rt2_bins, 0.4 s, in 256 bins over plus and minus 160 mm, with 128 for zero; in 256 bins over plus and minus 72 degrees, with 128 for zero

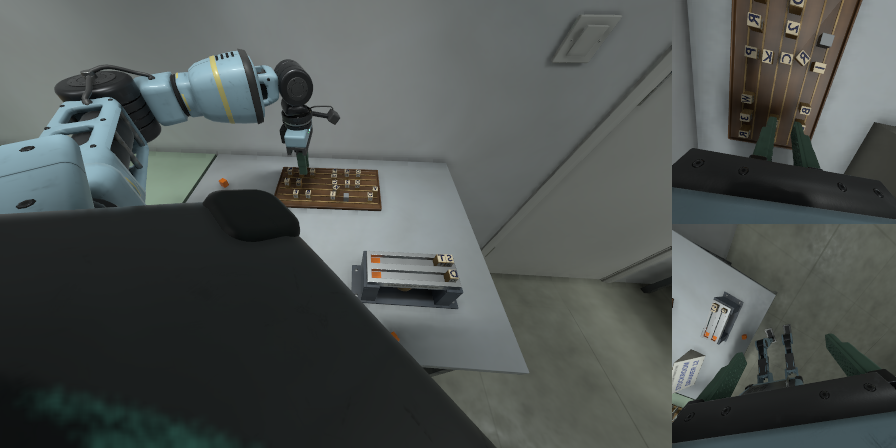R 402 -158 394, 0 0 -100, 0 -100 0, 110. L 440 509 92, 0 0 -100, -70 -71 0, 22. Base. Head 50 51. Camera 172 58 479, 41 48 -78, 76 -65 0

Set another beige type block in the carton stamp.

0 128 128 128 128 128 128 0 125 187 113 128 128 128 204 128 128 128 128 128
